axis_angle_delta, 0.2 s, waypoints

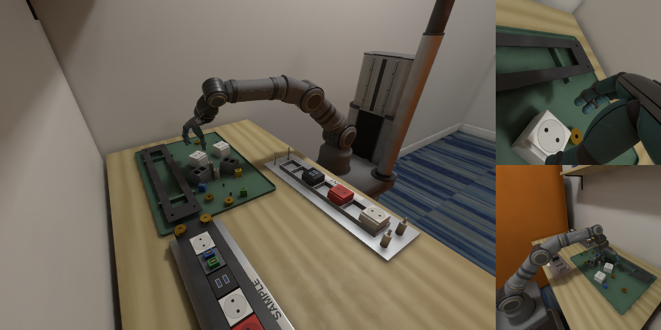R 611 -142 85, -1 0 -100, 44 -90 0, 63, tips 12 2 104, 18 77 105, 3 77 105. Base. Camera 790 554 453, -40 -73 -55, -87 50 -3

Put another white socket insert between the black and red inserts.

position: 0.0 0.1 -2.8; rotation: 0.05 -0.79 0.61 0.8; gripper: 6.3; thumb: 0.0 0.0 0.0; index: 0.0 0.0 0.0; middle: 0.0 0.0 0.0
base: 0.0 0.0 0.0
